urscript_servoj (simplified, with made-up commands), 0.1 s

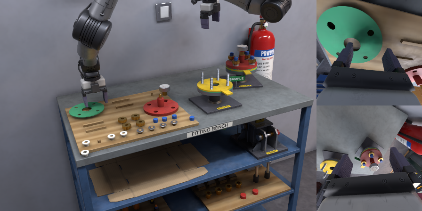R joints 8 22 -22 112 15 -108 0, 417 -242 292, 10 -13 -99, 43 -89 16, 94. L joints 1 34 -27 71 36 -61 8, 344 396 52, 0 0 -100, -7 -100 0, 74. Torso joints 716. Base. Camera -942 685 609, 83 -37 -42, -44 -90 -6
right: servoj([0.1424, 0.3887, -0.3887, 1.9550, 0.2683, -1.8853, 0.0070])
right: rq_move(0)
left: servoj([0.0220, 0.5954, -0.4724, 1.2437, 0.6239, -1.0611, 0.1364])
left: rq_move(55)
set_torso([0.716])
set_base([0.000, 0.000, 0.0000])

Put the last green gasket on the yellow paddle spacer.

left: servoj([0.0294, 0.5855, -0.4758, 1.2144, 0.6200, -1.0435, 0.1258])
set_base([0.000, 0.000, -0.0001])
